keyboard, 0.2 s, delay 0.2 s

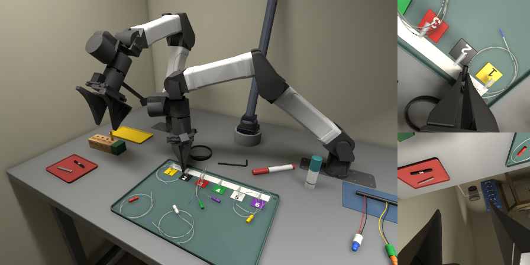R -267 275 595, -35 74 -57, 84 -3 -55, 75. L -50 402 566, 5 99 -16, -100 5 0, 7. Camera 422, 0 46 89, 100 1 0

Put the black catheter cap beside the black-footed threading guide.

L> a3 f1 j1 z15
